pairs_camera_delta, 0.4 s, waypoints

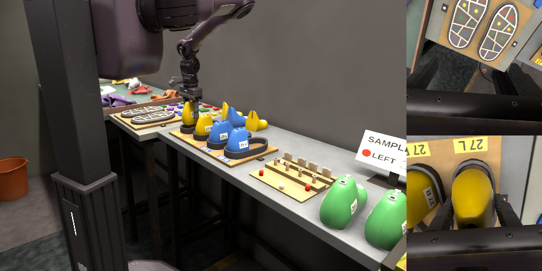R -53 -96 1218, 1 93 36, -60 -28 75, 60. L -325 -400 1357, 0 94 35, 83 19 -52, 110. Base. Camera 430, 0 -94 -35

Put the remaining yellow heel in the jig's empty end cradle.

R: position x=+0 y=+10 z=+5 rotation rx=+0.0 ry=+0.0 rz=+0.0 grip=-10 | base forward=+0 left=+0 turn_left=+0.0
